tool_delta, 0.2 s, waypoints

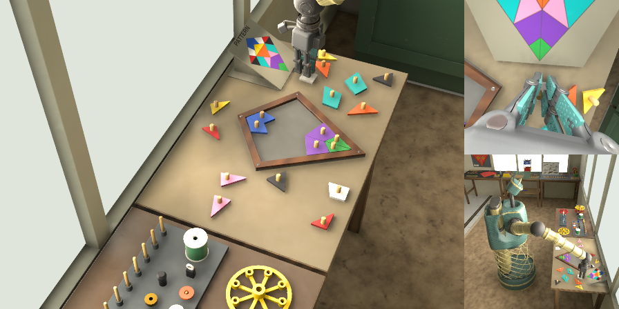R 189 1247 1472, 0 100 -1, 60 1 80, 11. Base. Camera 1281, -1 74 67, 100 2 0

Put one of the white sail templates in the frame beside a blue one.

R496478460499501499496
